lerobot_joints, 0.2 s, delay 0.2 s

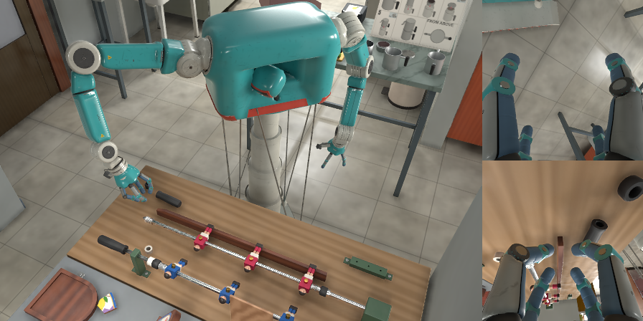R joints 1 108 -65 110 -19 22 28, 203 -512 906, 22 40 -89, -11 92 38, 34, tips 0 -24 123, 24 0 123, 0 24 123, -24 0 123. L joints -27 35 -44 77 -154 50 -116, -70 358 587, -33 0 -94, -75 -61 27, 126, tips 0 73 123, 73 0 123, 0 -73 123, -73 0 123. Torso joints 569. Base. Camera 1241 -458 2032, -68 19 -70, 29 96 -1
{"right_j1.pos": 1.3, "right_j2.pos": 108.1, "right_j3.pos": -65.2, "right_j4.pos": 110.2, "right_j5.pos": -18.9, "right_j6.pos": 22.0, "right_j7.pos": 28.0, "right_grip.pos": 27, "right_thumb_x.pos": 0.0, "right_thumb_y.pos": -23.8, "right_thumb_z.pos": 122.8, "right_index_x.pos": 24.2, "right_index_y.pos": 0.0, "right_index_z.pos": 122.8, "right_middle_x.pos": 0.0, "right_middle_y.pos": 23.9, "right_middle_z.pos": 123.0, "right_ring_x.pos": -23.9, "right_ring_y.pos": 0.0, "right_ring_z.pos": 122.9, "left_j1.pos": -26.8, "left_j2.pos": 35.4, "left_j3.pos": -44.0, "left_j4.pos": 77.1, "left_j5.pos": -154.5, "left_j6.pos": 49.9, "left_j7.pos": -116.2, "left_grip.pos": 100, "left_thumb_x.pos": 0.0, "left_thumb_y.pos": 72.7, "left_thumb_z.pos": 123.1, "left_index_x.pos": 72.8, "left_index_y.pos": 0.0, "left_index_z.pos": 123.1, "left_middle_x.pos": 0.0, "left_middle_y.pos": -72.8, "left_middle_z.pos": 123.1, "left_ring_x.pos": -72.8, "left_ring_y.pos": 0.0, "left_ring_z.pos": 123.1, "t1.pos": 568.7, "forward.pos": 0.0, "left.pos": 0.0, "turn_left.pos": 0.0}

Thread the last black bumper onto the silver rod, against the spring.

{"right_j1.pos": 2.7, "right_j2.pos": 109.2, "right_j3.pos": -67.4, "right_j4.pos": 119.7, "right_j5.pos": -72.4, "right_j6.pos": 26.9, "right_j7.pos": 83.0, "right_grip.pos": 27, "right_thumb_x.pos": 0.0, "right_thumb_y.pos": -23.4, "right_thumb_z.pos": 123.2, "right_index_x.pos": 23.9, "right_index_y.pos": 0.0, "right_index_z.pos": 123.1, "right_middle_x.pos": 0.0, "right_middle_y.pos": 23.7, "right_middle_z.pos": 123.2, "right_ring_x.pos": -23.7, "right_ring_y.pos": 0.0, "right_ring_z.pos": 123.1, "left_j1.pos": -26.8, "left_j2.pos": 35.4, "left_j3.pos": -44.0, "left_j4.pos": 77.1, "left_j5.pos": -154.5, "left_j6.pos": 49.9, "left_j7.pos": -116.2, "left_grip.pos": 100, "left_thumb_x.pos": 0.0, "left_thumb_y.pos": 72.7, "left_thumb_z.pos": 123.1, "left_index_x.pos": 72.8, "left_index_y.pos": 0.0, "left_index_z.pos": 123.1, "left_middle_x.pos": 0.0, "left_middle_y.pos": -72.8, "left_middle_z.pos": 123.1, "left_ring_x.pos": -72.8, "left_ring_y.pos": 0.0, "left_ring_z.pos": 123.1, "t1.pos": 568.6, "forward.pos": -0.1, "left.pos": 0.0, "turn_left.pos": 0.0}
